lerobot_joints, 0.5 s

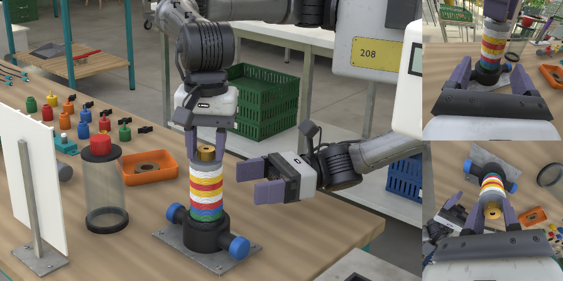R joints 96 28 -94 73 95 -91 -157, 637 -179 186, 0 0 -100, 36 -93 0, 36. L joints 90 7 -126 96 -32 -58 -46, 574 -123 108, 75 -66 0, -66 -75 0, 74. Torso joints 282. Base. Camera 1366 242 582, -79 -45 -41, -49 87 0
{"right_j1.pos": 96.0, "right_j2.pos": 28.2, "right_j3.pos": -94.1, "right_j4.pos": 72.8, "right_j5.pos": 95.2, "right_j6.pos": -90.5, "right_j7.pos": -156.7, "right_grip.pos": 38, "left_j1.pos": 89.8, "left_j2.pos": 6.9, "left_j3.pos": -126.0, "left_j4.pos": 95.6, "left_j5.pos": -31.7, "left_j6.pos": -57.8, "left_j7.pos": -46.0, "left_grip.pos": 78, "t1.pos": 282.2, "forward.pos": 0.0, "left.pos": 0.0, "turn_left.pos": 0.0}

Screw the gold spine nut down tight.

{"right_j1.pos": 96.0, "right_j2.pos": 28.2, "right_j3.pos": -94.1, "right_j4.pos": 72.8, "right_j5.pos": 95.2, "right_j6.pos": -90.5, "right_j7.pos": -153.8, "right_grip.pos": 0, "left_j1.pos": 89.8, "left_j2.pos": 6.9, "left_j3.pos": -126.0, "left_j4.pos": 95.6, "left_j5.pos": -31.7, "left_j6.pos": -57.8, "left_j7.pos": -46.0, "left_grip.pos": 78, "t1.pos": 282.2, "forward.pos": 0.0, "left.pos": 0.1, "turn_left.pos": 0.0}
